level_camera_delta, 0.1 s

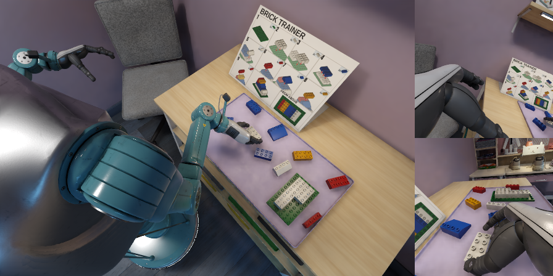R 140 714 396, 62 68 38, 53 0 -85, 44, tips 15 6 124, 15 87 125, 6 43 74. L -410 528 585, 85 41 -33, -39 8 -92, 96, tips 15 12 123, 21 -106 124, 4 -106 125. Base. Camera 748, -5 88 47, 100 5 0

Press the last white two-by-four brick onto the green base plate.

R500500500500500500491t500508500i500491500m500500500 L500500500 B500500500
